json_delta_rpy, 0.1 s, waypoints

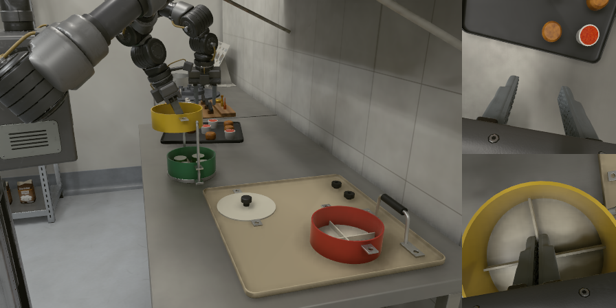R 434 49 179, 40 -2 -91, -6 -100 0, 3. L 582 264 174, 6 16 -99, 94 -34 0, 49. Base. Camera 133 -1055 484, 36 87 -35, 92 -38 0

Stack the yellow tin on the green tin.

{"right": {"position": {"x": 16.3, "y": -1.7, "z": -0.8}, "grip": 0.00}, "left": {"position": {"x": -0.1, "y": -0.4, "z": 0.1}}, "base": {"forward": 0.7, "left": 0.0, "turn_left": 0.0}}
